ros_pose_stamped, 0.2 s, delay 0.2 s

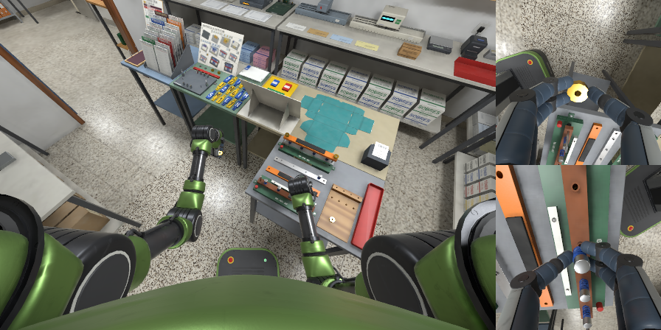R 431 -234 95, -1 0 -100, -86 51 1, 8, tips 0 -14 145, 12 12 147, -12 11 147. L 627 154 183, 0 0 -100, 93 -36 0, 18, tips 0 20 145, 12 -15 147, -12 -17 146. Base. Camera 100 0 962, 50 0 -87, 1 -100 0
right_pose: {position: {x: 0.4313, y: -0.2339, z: 0.0951}, orientation: {x: 0.495, y: -0.869, z: -0.002, w: 0.002}}
right_gripper: {position: 0.0081}
right_thumb: {thumb_x: 0.0000, thumb_y: -0.0139, thumb_z: 0.1453}
right_index: {index_x: 0.0115, index_y: 0.0117, index_z: 0.1471}
right_middle: {middle_x: -0.0115, middle_y: 0.0109, middle_z: 0.1467}
left_pose: {position: {x: 0.6266, y: 0.1539, z: 0.1830}, orientation: {x: -0.825, y: -0.565, z: 0.002, w: 0.001}}
left_gripper: {position: 0.0183}
left_thumb: {thumb_x: 0.0000, thumb_y: 0.0195, thumb_z: 0.1447}
left_index: {index_x: 0.0115, index_y: -0.0150, index_z: 0.1466}
left_middle: {middle_x: -0.0115, middle_y: -0.0167, middle_z: 0.1461}
base: {forward: 0.0000, left: 0.0000, turn_left: 0.000}

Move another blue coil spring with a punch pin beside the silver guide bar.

right_pose: {position: {x: 0.4815, y: -0.2666, z: 0.1127}, orientation: {x: 0.495, y: -0.869, z: -0.002, w: 0.003}}
right_gripper: {position: 0.0000}
right_thumb: {thumb_x: 0.0000, thumb_y: -0.0069, thumb_z: 0.1423}
right_index: {index_x: 0.0115, index_y: 0.0047, index_z: 0.1441}
right_middle: {middle_x: -0.0115, middle_y: 0.0057, middle_z: 0.1449}
left_pose: {position: {x: 0.6265, y: 0.1538, z: 0.1832}, orientation: {x: -0.825, y: -0.565, z: 0.002, w: 0.000}}
left_gripper: {position: 0.0029}
left_thumb: {thumb_x: 0.0000, thumb_y: 0.0093, thumb_z: 0.1415}
left_index: {index_x: 0.0115, index_y: -0.0075, index_z: 0.1442}
left_middle: {middle_x: -0.0115, middle_y: -0.0075, middle_z: 0.1432}
